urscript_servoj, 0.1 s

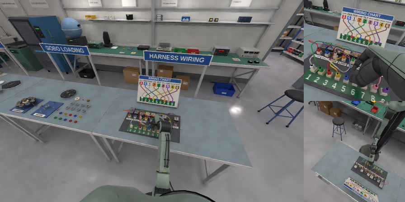R joints -40 9 106 15 -72 20, 460 442 911, -20 39 -90, 87 50 3, 7, tips 19 37 148, 21 74 150, 8 52 90, -14 48 80. Torso joints 673. Base. Head 46 42. Camera 91 60 1660, 52 53 -67, 72 -70 0
servoj([-0.6972, 0.1635, 1.8542, 0.2560, -1.2622, 0.3420])
rq_move(240)
set_thumb([0.019, 0.037, 0.148])
set_index([0.021, 0.074, 0.150])
set_middle([0.008, 0.052, 0.090])
set_ring([-0.014, 0.048, 0.080])
set_torso([0.673])
set_base([0.000, 0.000, 0.0000])
set_head([0.7977, 0.7332])

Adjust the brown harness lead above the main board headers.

servoj([-0.7016, 0.1520, 1.8323, 0.2505, -1.2243, 0.3410])
set_index([0.020, 0.075, 0.150])
set_base([0.000, 0.000, -0.0006])
set_head([0.7950, 0.7332])
